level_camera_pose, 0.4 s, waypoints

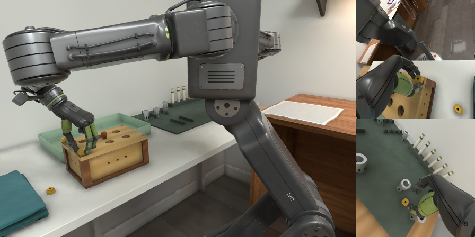R 260 352 1482, 0 100 0, -91 0 42, 35, tips 15 22 124, 24 72 125, 6 72 125, -10 40 66, -21 40 59. L -285 305 682, 1 100 1, -99 1 13, 16, tips 16 -31 124, 24 -64 125, 6 -60 124, -10 -42 56, -22 -42 51. Base. Camera 1192, -1 31 95, 100 3 0
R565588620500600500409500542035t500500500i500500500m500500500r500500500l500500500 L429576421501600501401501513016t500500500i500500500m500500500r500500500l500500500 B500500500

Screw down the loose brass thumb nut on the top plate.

L429576421500600500410500543002t501485495i499509497m500504499
